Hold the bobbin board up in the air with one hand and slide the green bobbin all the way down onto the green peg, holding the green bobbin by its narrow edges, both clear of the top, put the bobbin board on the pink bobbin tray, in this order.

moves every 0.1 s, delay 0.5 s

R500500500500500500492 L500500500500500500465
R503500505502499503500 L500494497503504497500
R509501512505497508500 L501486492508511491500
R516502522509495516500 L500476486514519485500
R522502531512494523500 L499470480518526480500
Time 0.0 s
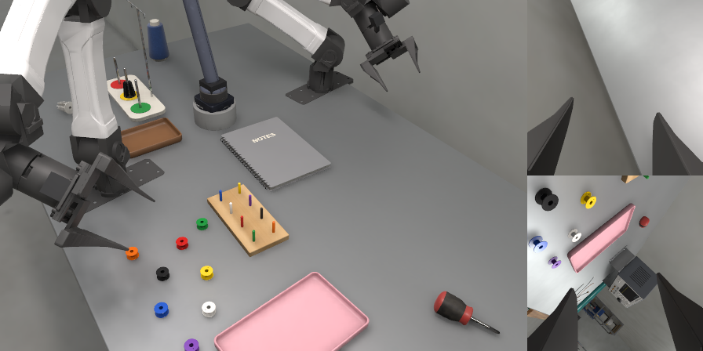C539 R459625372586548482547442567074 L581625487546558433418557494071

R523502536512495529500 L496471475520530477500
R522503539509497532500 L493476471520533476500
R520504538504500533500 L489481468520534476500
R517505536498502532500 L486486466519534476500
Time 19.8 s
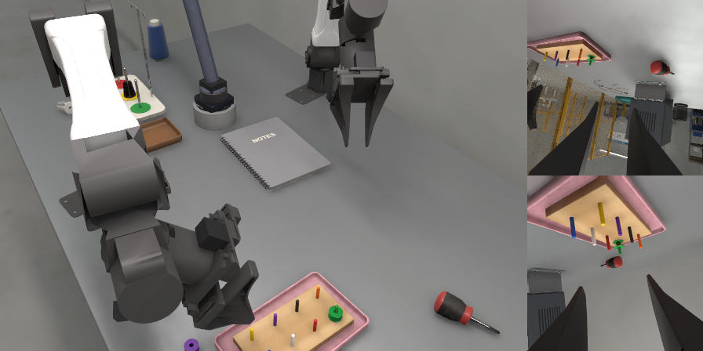C539 R498629342574565521475498597058 L540612409503557418600506507031

hold
hold
hold
hold
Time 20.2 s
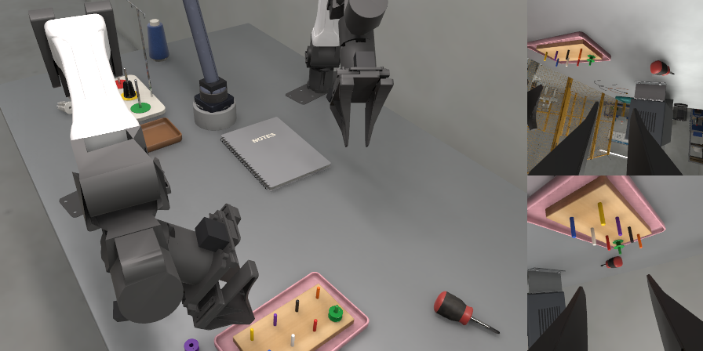C539 R498629342574565521475498597058 L540612409503557418600506507031

done
